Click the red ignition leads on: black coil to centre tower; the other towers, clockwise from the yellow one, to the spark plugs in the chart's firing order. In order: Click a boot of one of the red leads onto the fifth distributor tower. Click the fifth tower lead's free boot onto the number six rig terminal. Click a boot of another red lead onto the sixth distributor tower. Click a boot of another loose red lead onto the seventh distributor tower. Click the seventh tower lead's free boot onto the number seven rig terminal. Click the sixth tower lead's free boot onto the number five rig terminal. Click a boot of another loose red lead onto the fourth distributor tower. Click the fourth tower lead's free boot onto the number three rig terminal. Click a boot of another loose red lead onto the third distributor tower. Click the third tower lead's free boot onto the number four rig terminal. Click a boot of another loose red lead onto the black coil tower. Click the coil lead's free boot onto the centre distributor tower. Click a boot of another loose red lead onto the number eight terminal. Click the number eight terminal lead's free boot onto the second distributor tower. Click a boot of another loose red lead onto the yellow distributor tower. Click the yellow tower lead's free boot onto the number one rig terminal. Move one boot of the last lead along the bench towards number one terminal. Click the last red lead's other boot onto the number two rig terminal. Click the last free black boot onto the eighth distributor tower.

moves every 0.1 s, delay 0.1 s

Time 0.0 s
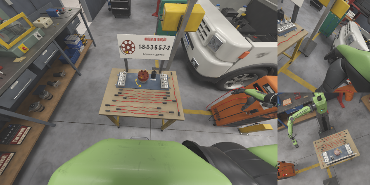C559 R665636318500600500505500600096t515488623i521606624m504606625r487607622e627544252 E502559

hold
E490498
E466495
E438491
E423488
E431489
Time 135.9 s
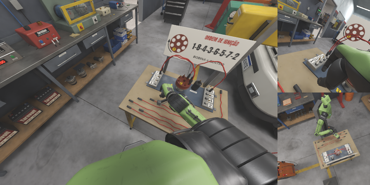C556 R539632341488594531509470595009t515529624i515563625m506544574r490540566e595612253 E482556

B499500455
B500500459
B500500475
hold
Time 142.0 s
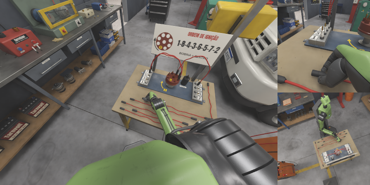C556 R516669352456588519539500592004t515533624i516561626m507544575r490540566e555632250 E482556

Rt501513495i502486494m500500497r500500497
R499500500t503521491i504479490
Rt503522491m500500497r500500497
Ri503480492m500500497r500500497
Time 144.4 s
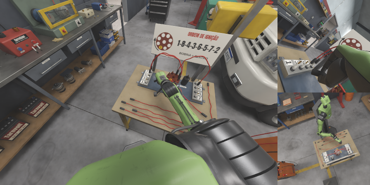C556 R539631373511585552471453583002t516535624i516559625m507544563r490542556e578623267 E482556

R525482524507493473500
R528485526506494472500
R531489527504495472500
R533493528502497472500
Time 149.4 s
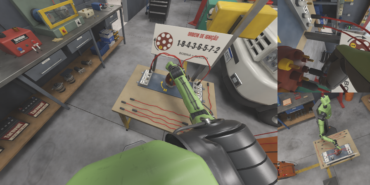C556 R574629400567553553438501578006t513533623i515564626m507545564r490543557e579614289 E482556

Rt501503501i500495500m499500508r500499507
R499499499
Ri501494500
Rt501505500i501494500m500500501
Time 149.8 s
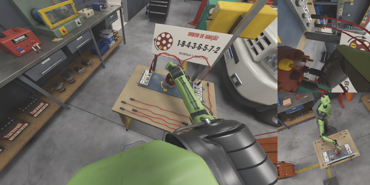C556 R574630400567553553438501578004t514533624i515561626m506544573r490540566e579614288 E482556

Rt501505498i501494498
Rt502518493i503482492m500500497r500500497
Rt503527489i505473487
Rt503528488i505473487m500500497r500500497
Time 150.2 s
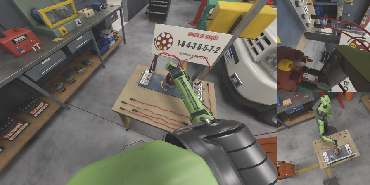C556 R574629400567553553438500578001t515535624i516558625m506544574r490540566e579614288 E482556

R501502499t504530486i506471485m500500497r500500497
R502505500t505532484i507468482m500500497r500500497
R503508500t505536481i507464479m500500497r500500497
R505511499t507539478i509460475m500500497r500500497
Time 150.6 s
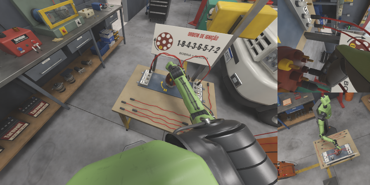C556 R574629401567552553438500578000t514537624i516557625m506544570r490540561e580614288 E482556

R506514498t507543474i510457471m500500497
R508517497m500500497r500501497
R510519496i510455470m500500497
R511521495m500500497
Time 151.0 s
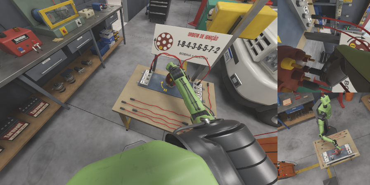C555 R575630401566552554437499578000t513540623i515560626m506544567r490540559e581614288 E482556

R512522494497501499500t509536477i511450469m500501498r500501499
R512524494
R510522496496501499500t508529480i512445468r500502499
hold
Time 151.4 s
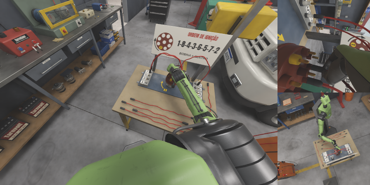C555 R578632400565551556436497577000t512551619i514570627m506545563r490542556e584613286 E482556

hold
hold
Rt510524484i513440467
R505516500t509521487i512443471r500500501
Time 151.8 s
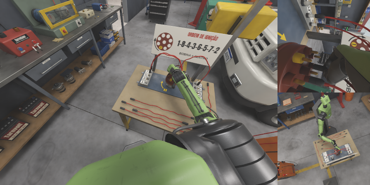C555 R578633399565551556436497577000t510554617i514573627m506545563r490543556e585613286 E482556

R502512501t507505497i507459485m500498503r500498504
R500508502t505483505i503483496m500497506r500497507
R498505502t504474507i501495499m500499510r500499506
R498503500t505474506i501498499r500499506
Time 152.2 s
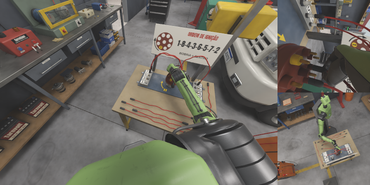C556 R577633399566552554437499577000t513543620i514569626m506543567r490541561e583614285 E482556

R498498498t502484503i501498499
R495494495500500500500m500500502r500499503
R489490490501498501500t499493501m500500501
R481487486502498503500t499499500i500496499
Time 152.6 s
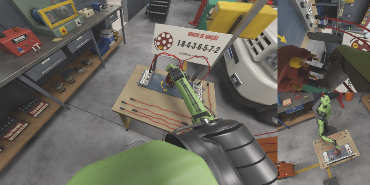C556 R575632398566553554437500578018t516524625i515570626m506543574r490540566e582614286 E482556

R475483484505498508500t499502499
R472481484507498514500t499503500i499500500
R470482484508498518500
R472488481505500520500t500501500
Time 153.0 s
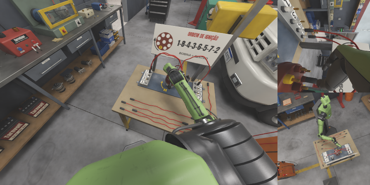C556 R566626392558556559435488575015t515525624i515567625m506543574r490540566e584615281 E482556

R477498476500503521500
R489509470495508519500
R505518465489513515500
R519522461486517510500t500503500i501497500
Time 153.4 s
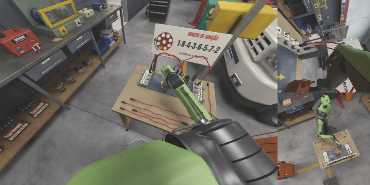C556 R556626381542572555448470580015t515526624i515568625m506543574r490540566e586615276 E482556

R526522458485519506500t501511497i502489497m500500498r500500498
R529519457486521504500t500504499i500496499m499500500r500500499
R530516455487522502500t501515496i502486496m500500498r500501498
R532512452488524500500t500499501i500501501m500500501r500500501
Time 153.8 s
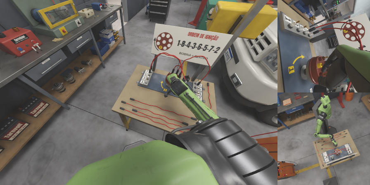C556 R567635362547584527475484596004t516533623i516561624m506543573r490540565e595610269 E482556

R533508450489525498500t501514496i502487496m500500499r500500499
R532503450491526497500t499491503i498509503m500500502r500500501
R530499452493525495500r500500501
R527495456495523494500
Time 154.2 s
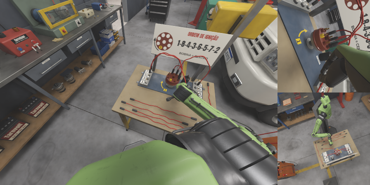C556 R579638343552585500506496600000t516540622i517554623m506543573r490540565e604602264 E482556

R523493462497520494500
R516493472498515495500t500499500i500501500
R508496486
hold
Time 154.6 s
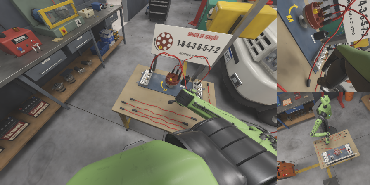C556 R589635325556581481534499594009t515529625i515564625m506543575r490540566e609596262 E482556

R501500500
R500500500500500500500
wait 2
R500498500
R500493500e500494500
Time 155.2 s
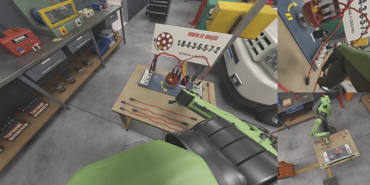C556 R589635325556581480535499594009t515530625i515564625m506543575r490540566e609595262 E482556

R500485500e500485500
R500478500e500478500
R500473500e500476502
R501470500e500476503
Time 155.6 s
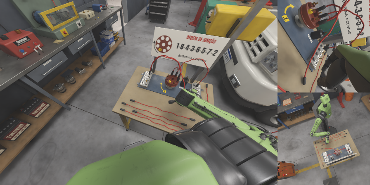C556 R589635325556581480535499594009t515530625i515564625m506543575r490540566e609595262 E482556

R501473500e500476502
R501476500e500477500
R501477500e500477500
R501476500e500477500
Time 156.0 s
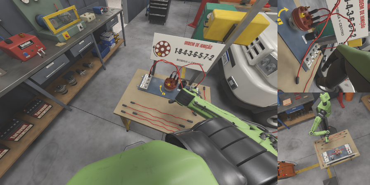C556 R589633325556580480535498594009t515530625i515564625m506543575r490540566e609596263 E482556

R501479500e500477499
R501486500e500482498
R500495499
hold
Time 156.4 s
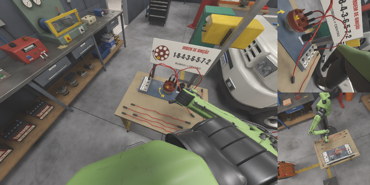C556 R589635325556580480535499594009t515530625i515564625m506543575r490540566e609596262 E482556

hold
hold
hold
B500500502
B500500513
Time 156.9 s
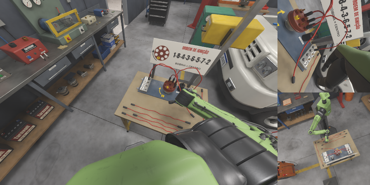C556 R589635325556581480535499594009t515530625i515564625m506543575r490540566e609595262 E482556

B500500529
B500500541
R499499502 B500500537
R499499501 B500500521
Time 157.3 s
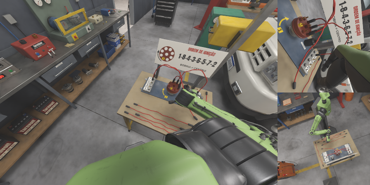C556 R589635325556581480535499594009t515530625i515564625m506543575r490540566e609595262 E482556

hold
hold
hold
R500500500
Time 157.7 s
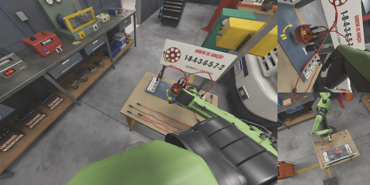C556 R589635325556581480535499594009t515530625i515564625m506543575r490540566e609595262 E482556

hold
hold
hold
R509517502504503503500
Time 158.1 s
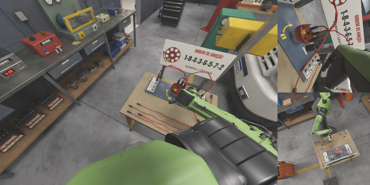C556 R589635325556581480535499594009t515530625i515564625m506543575r490540566e609595262 E482556

R518535505508507507500
R526546504510509510500
R529548500511509511500
R532547494511510512500
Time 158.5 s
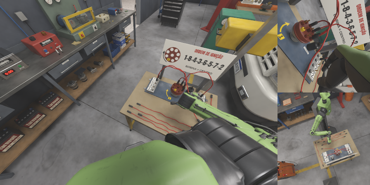C556 R595647327548586484542493590009t515530625i515564625m506543575r490540566e612591259 E482556

R533544490510510513500
R534540486509510513500
R535536483508510513500
R535531480507511513500
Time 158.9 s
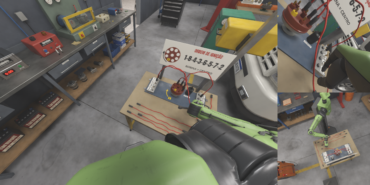C556 R609666323530595491556490582009t515530625i515564625m506543575r490540566e617583255 E482556

R534526478506511512500
R531521478504510511500
R528516479503509510500
R523511482502508508500
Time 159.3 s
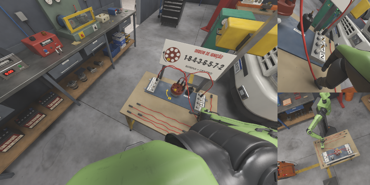C556 R622678314512599496570494572009t515530625i515564625m506543575r490540566e619576253 E482556

R519507485502506506500
R511504491501504503500
hold
R499500499500500500500
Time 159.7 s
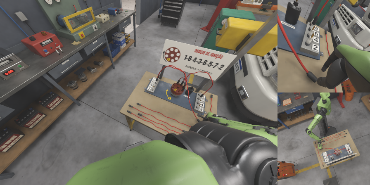C556 R630682308503600498576499565009t515530625i515564625m506543575r490540566e620572253 E482556

hold
hold
R497508506502500502500t500498500i500502500
R494516512504500504500
R494520511504500504500
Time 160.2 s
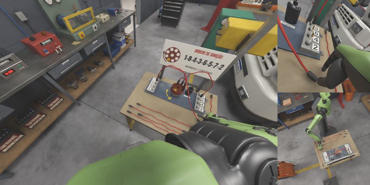C556 R629683309502600499576499565009t515529625i515564625m506543575r490540566e620574252 E482556

R496518507
R498515503
R498511502
R499506501
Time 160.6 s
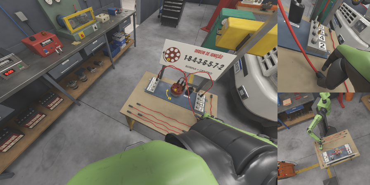C556 R627690312498600502576500565012t515528625i515566625m506543575r490540566e615587246 E482556

hold
hold
Rt500505500i500496500
Rt500506500i500495500
Rt500506500i500495500
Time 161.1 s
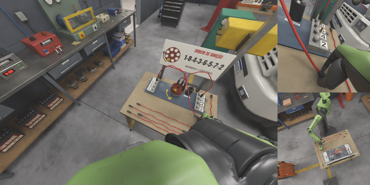C556 R627692312498600502576500565010t515529625i515565625m506543575r490540566e613589245 E482556

Rt500505500i500495500
Rt500501500i500498500
Rt501508497i502491497m500500499r500500499
Rt502517493i503483493m500500497r500500497
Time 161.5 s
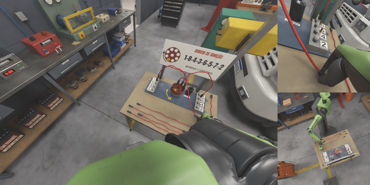C556 R627692312498600502576500565004t515533625i515561626m506543574r490540566e613589245 E482556

Rt503523491i504479491
Rm500500497r500500497
Rm500500497r500500497
Rm500500497
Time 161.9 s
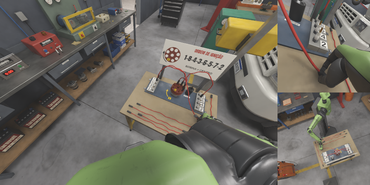C556 R627692312498600502576500565001t515534624i518559625m506543572r490540563e613589245 E482556

Ri500479491m500500497r500500497
hold
Rt503517494i500483493m500500498
Rt501506498i501494498m500500501r500500501
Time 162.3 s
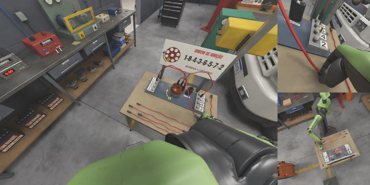C556 R627692312498600502576500565001t514535624i517559625m506544568r490540559e613589245 E482556

Rt500499500i502501500
Rt500498500i502502500
Rt500497500i501503500
Rt500496500i501504500
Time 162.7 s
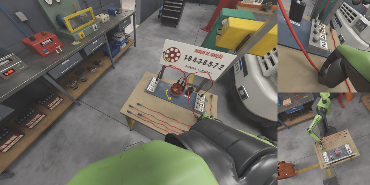C556 R627692312498600502576500565004t514533624i518561625m506544569r490540560e613589245 E482556

Rt501496500i499504500m500500503r500500503
Ri498503500m500500504r500500504
Rt501505500i497498500m500500505r500500505
Rt500505500
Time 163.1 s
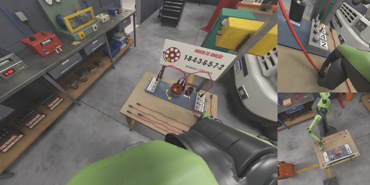C556 R627692312498600502576500565011t515528624i518565625m506543571r490540563e613589245 E482556

Rt500505500i499496500
Rt500504500i500495500
Ri500495500
Rt500503499i500496499
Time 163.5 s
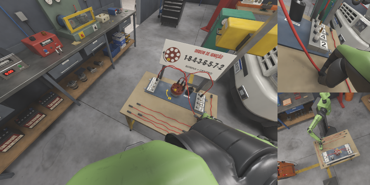C556 R627692312498600502576500565004t515533624i516562626m506543574r490540566e613589245 E482556

Rt501511496i502489496m500500498r500500498
Rt502520492i503481492m500500497r500500497
Rt503522491i504480491m500500497
Ri504479491m500500497r500500497
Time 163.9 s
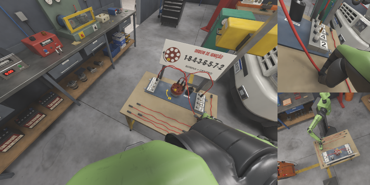C556 R627692312498600502576500565002t515535624i516559625m507544573r490540564e613589245 E482556

Rt502521492m500500497r500500497
Rm500500497
Rm500500497r500500497
R499498499
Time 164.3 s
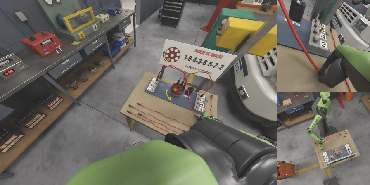C556 R627692312498600502576500565001t515535624i517559625m507544569r490540561e613589245 E482556

R492494498499504499500t503521492m500500497r500501497
R484489496499508497500
R477486493499512497500m500500497
R472486491500514498500m500501498r500501499
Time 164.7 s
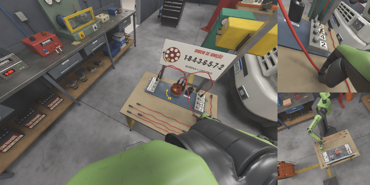C556 R624690311500600502580499561001t515535624i517559625m507544565r490541557e614588245 E482556

R467489490502516500500
R463493491503517503500
R461496492504517505500t504521492m500501499r500501499
R460498494504517507500
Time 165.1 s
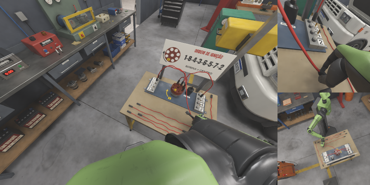C556 R611685308501600504591498541001t515535624i517559625m507545563r490542556e612591242 E482556

R460500496504516508500
R460501498504516509500
R460502500504515509500
R459502502504515510500
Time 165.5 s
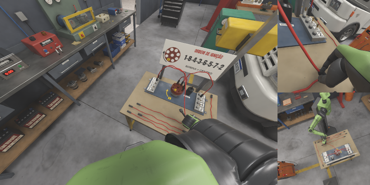C556 R594684307492599511598506519002t516535624i517559625m507545563r490543555e604602237 E482556

R458502505504515510500
R458502507504515511500
R459502509504515511500
R460502511504515511500
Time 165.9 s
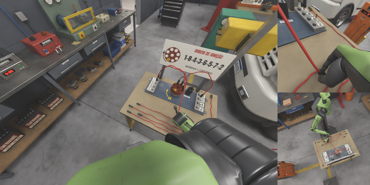C556 R577685309482596520598519497002t516535624i517559625m507545563r490543555e591613236 E482556

R460502513504515511500
R460502515504515511500
R460501517504514511500
R460501519504514511500
